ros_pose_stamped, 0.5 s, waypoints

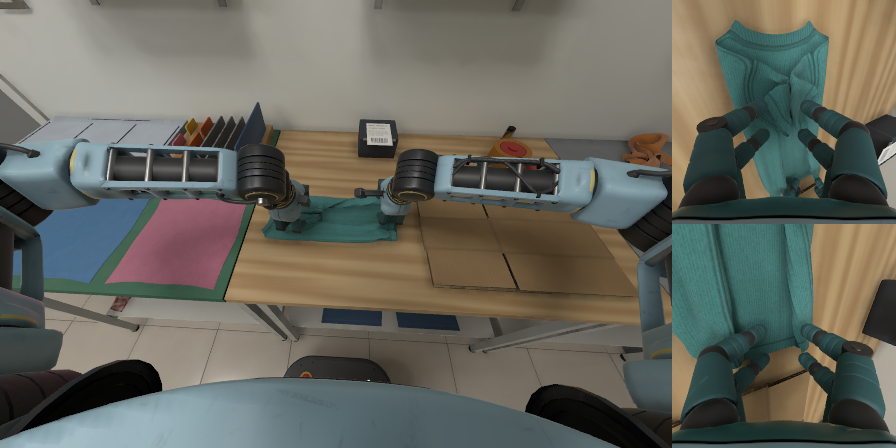R 510 -109 43, 47 1 -88, 88 3 47, 34, tips 19 -25 131, 19 25 131, -19 25 131, -19 -25 131. L 459 114 66, 42 -4 -91, 90 -10 42, 33, tips 19 24 131, 19 -25 131, -19 -24 131, -19 24 131. Base. Head 3 54. Camera 126 4 491, 58 3 -82, 5 -100 0
right_pose: {position: {x: 0.5099, y: -0.1091, z: 0.0428}, orientation: {x: 0.675, y: 0.697, z: 0.172, w: 0.170}}
right_gripper: {position: 0.0340}
right_thumb: {thumb_x: 0.0185, thumb_y: -0.0250, thumb_z: 0.1309}
right_index: {index_x: 0.0186, index_y: 0.0252, index_z: 0.1307}
right_middle: {middle_x: -0.0186, middle_y: 0.0248, middle_z: 0.1306}
right_ring: {ring_x: -0.0186, ring_y: -0.0247, ring_z: 0.1309}
left_pose: {position: {x: 0.4594, y: 0.1141, z: 0.0662}, orientation: {x: 0.727, y: 0.652, z: 0.148, w: 0.158}}
left_gripper: {position: 0.0329}
left_thumb: {thumb_x: 0.0186, thumb_y: 0.0245, thumb_z: 0.1308}
left_index: {index_x: 0.0186, index_y: -0.0246, index_z: 0.1313}
left_middle: {middle_x: -0.0186, middle_y: -0.0245, middle_z: 0.1309}
left_ring: {ring_x: -0.0186, ring_y: 0.0243, ring_z: 0.1310}
base: {forward: 0.0000, left: 0.0000, turn_left: 0.000}
head: {pan: 0.049, tilt: 0.951}

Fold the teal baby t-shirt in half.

right_pose: {position: {x: 0.4796, y: -0.1468, z: 0.0933}, orientation: {x: 0.566, y: 0.816, z: 0.093, w: 0.070}}
right_gripper: {position: 0.0343}
right_thumb: {thumb_x: 0.0185, thumb_y: -0.0248, thumb_z: 0.1309}
right_index: {index_x: 0.0186, index_y: 0.0256, index_z: 0.1308}
right_middle: {middle_x: -0.0186, middle_y: 0.0251, middle_z: 0.1307}
right_ring: {ring_x: -0.0186, ring_y: -0.0251, ring_z: 0.1309}
left_pose: {position: {x: 0.4485, y: 0.1708, z: 0.1090}, orientation: {x: 0.909, y: 0.407, z: 0.051, w: 0.078}}
left_gripper: {position: 0.0328}
left_thumb: {thumb_x: 0.0187, thumb_y: 0.0249, thumb_z: 0.1310}
left_index: {index_x: 0.0186, index_y: -0.0246, index_z: 0.1314}
left_middle: {middle_x: -0.0186, middle_y: -0.0246, middle_z: 0.1309}
left_ring: {ring_x: -0.0186, ring_y: 0.0246, ring_z: 0.1312}
